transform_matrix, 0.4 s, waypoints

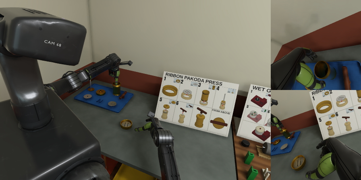R 484 101 73, -13 81 -57, 99 16 0, 54, tips 15 0 125, 15 94 125, 6 44 74, -10 40 66, -21 39 59. L 627 525 118, -1 1 -100, -59 -81 0, 76, tips 15 -2 124, 24 -92 125, 6 -93 125, -10 -40 66, -21 -39 59. Base. Camera -16 -346 669, 60 62 -50, 74 -67 5
right matrix: -0.095 0.986 -0.134 0.484 0.565 0.164 0.808 0.101 0.819 0.002 -0.573 0.073; gripper: 0.054; thumb: 0.015 0.000 0.125; index: 0.015 0.094 0.125; middle: 0.006 0.044 0.074; ring: -0.010 0.040 0.066; little: -0.021 0.039 0.059
left matrix: 0.807 -0.590 -0.007 0.627 -0.590 -0.807 0.005 0.525 -0.009 0.000 -1.000 0.118; gripper: 0.076; thumb: 0.015 -0.002 0.124; index: 0.024 -0.092 0.125; middle: 0.006 -0.093 0.125; ring: -0.010 -0.040 0.066; little: -0.021 -0.039 0.059
base: 0.000 0.000 0.000

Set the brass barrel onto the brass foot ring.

right matrix: -0.095 0.986 -0.134 0.484 0.565 0.164 0.808 0.101 0.819 0.001 -0.573 0.073; gripper: 0.055; thumb: 0.015 -0.001 0.124; index: 0.015 0.095 0.125; ring: -0.010 0.040 0.065
left matrix: 0.807 -0.590 -0.006 0.627 -0.590 -0.807 0.005 0.524 -0.008 -0.001 -1.000 0.095; thumb: 0.015 -0.001 0.124; index: 0.024 -0.093 0.125
